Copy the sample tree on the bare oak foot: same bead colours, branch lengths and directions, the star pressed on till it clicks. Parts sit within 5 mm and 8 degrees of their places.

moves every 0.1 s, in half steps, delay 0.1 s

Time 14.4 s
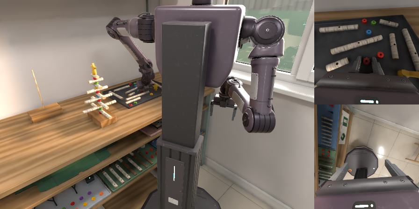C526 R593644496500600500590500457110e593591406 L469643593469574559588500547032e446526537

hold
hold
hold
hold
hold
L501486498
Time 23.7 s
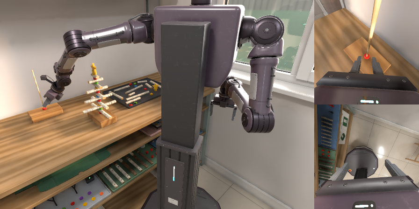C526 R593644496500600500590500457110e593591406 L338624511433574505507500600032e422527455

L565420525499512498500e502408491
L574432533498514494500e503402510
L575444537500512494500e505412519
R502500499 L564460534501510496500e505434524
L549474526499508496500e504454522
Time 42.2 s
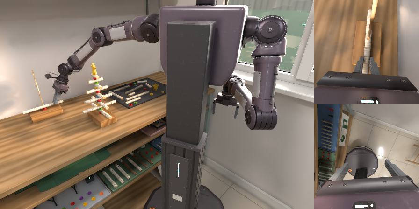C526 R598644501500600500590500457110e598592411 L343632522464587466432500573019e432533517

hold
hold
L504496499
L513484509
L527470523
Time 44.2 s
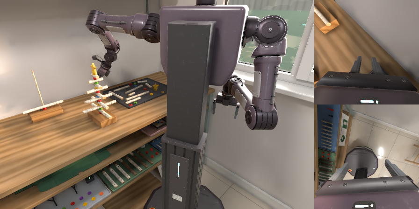C526 R598644501500600500590500457110e598592411 L396618576442582506511500599031e429516512

L578504576501538504500
L578506576501538504500
L578508576503538503500
L580510575504536505500
L578512576504536505500
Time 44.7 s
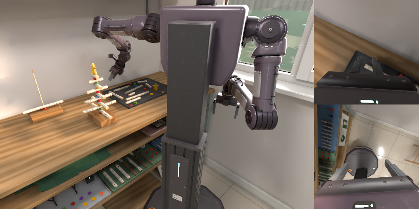C526 R598644501500600500590500457110e598592411 L420621600446579530548500588031e433525521

L577514574503538503500
L577518572505538503500e523522531
L576522570505538503500
L574522568505538503500
L568530562503536503500
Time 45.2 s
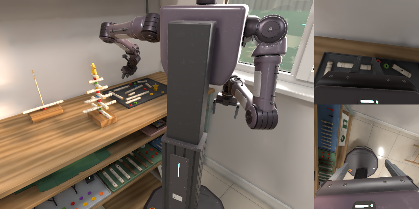C526 R598644501500600500590500457110e598591410 L439626619456576547574500568031e438530527

L562534557504534501500
L548532545504528501500
L534526530502518501500
L521518515
L512510505502502499500
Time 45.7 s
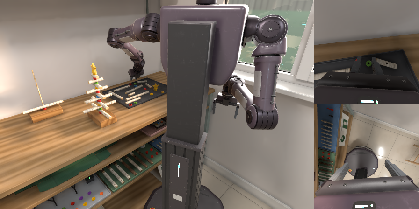C526 R598644501500600500590500457110e598591410 L452635633468574558588500548031e446539534

L504504501
hold
hold
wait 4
L499496496
hold
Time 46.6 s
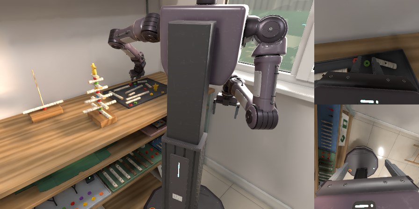C526 R598644501500600500590500457110e598591410 L453636633468574559588500548031e447539535

hold
L501498498
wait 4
L504510499500502500495
L506524500
L506528500
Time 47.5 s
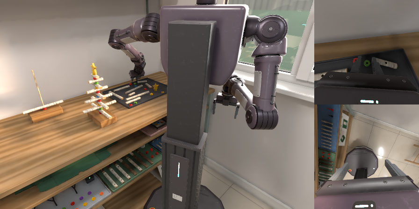C526 R598644501500600500590500457110e598591410 L453638633469574559588500547031e447540535

L504524499
L503516497500500500500
L501508496
hold
hold
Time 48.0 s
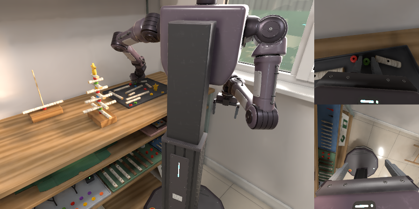C526 R598644501500600500590500457110e598591410 L454643633469574559588500547026e450543536

hold
L501498498500500500474
hold
hold
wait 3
L499484498
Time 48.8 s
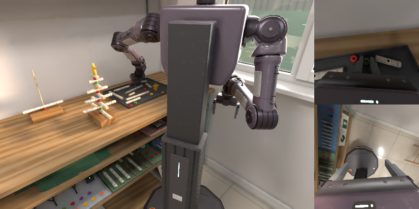C526 R598644501500600500590500457110e598591410 L454643633469575559588500547020e450544536

L497464497
L482446487
L458434470
L437432455
L430434445
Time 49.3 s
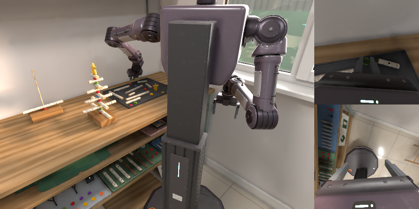C526 R598644501500600500590500457110e598591410 L445630628469574559588500547020e440533529

L429440441
L429444439
L428446437500498500500
L428448437500496500500
L427450434500494500500e477448434
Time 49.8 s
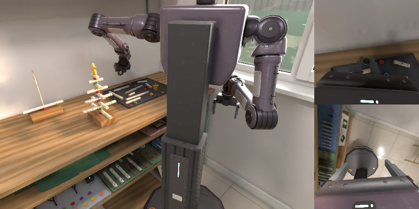C526 R598644501500600500590500457110e598591411 L425615611468574559588500548020e429516512

L426452432500494500500
L426452432500494500500
L426452432498494501500
L426454432500492500500
L426456430500492500500e501458439
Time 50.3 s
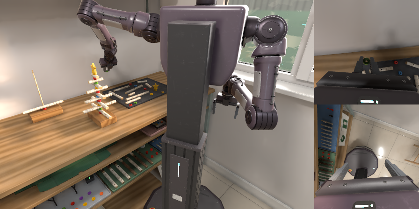C526 R598644501500600500590500457110e598592411 L407603595465575557585500553020e426504498

L426456430500492500500e504464441
L428458429500492500500e507466446
L425460428500492500500e510466449
L425458428500494500500e513468451
L427458427500492500500e514474454
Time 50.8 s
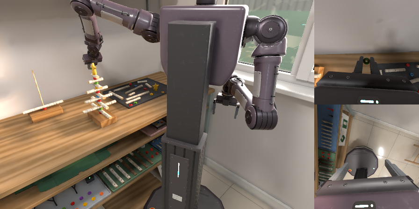C526 R598644501500600500590500457110e598591411 L384591574461575554581500559020e428492479

L427460427501492502500e513478459
L427462427501492502500e512482463
L427464425500492500500e512486468
L426464423500492500500
L427464425500492500500
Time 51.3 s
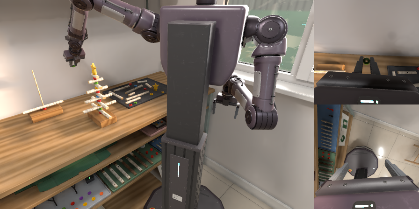C526 R598644501500600500590500457110e598591411 L363581554456574550576500565020e432487468

L427466425500492500500
L426466423500490500500
L426468423500492500500
L428470423500492500500
L430474422501494502500
